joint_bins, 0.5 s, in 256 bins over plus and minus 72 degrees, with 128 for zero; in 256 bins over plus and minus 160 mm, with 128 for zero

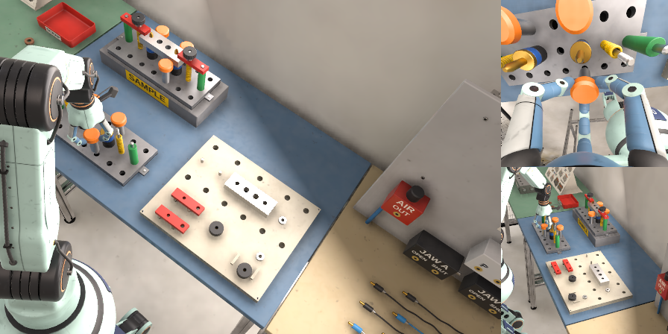R joints -35 15 119 -7 40 167, 326 235 98, 0 0 -100, -60 -80 0, 37, tips 0 -26 146, 23 13 146, -24 13 146. Torso joints 280. Base. Camera -61 -377 1149, 48 18 -86, 57 -81 16

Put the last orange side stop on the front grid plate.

129 131 130 129 123 127 40 128 128 128 128 128 128 128 128 128 128 128 128 128
